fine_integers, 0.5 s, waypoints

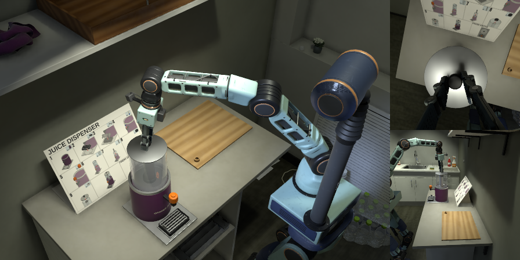R 487 415 1184, 11 7 -99, 53 -85 0, 29. Base. Camera -401 1051 2245, 52 -52 -68, -69 -72 2
48707,41548,118371,-29752,-8540,-1989,2944,0,0,0

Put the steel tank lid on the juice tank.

48719,41546,119693,-29732,-8531,-1914,4225,-8,-7,0
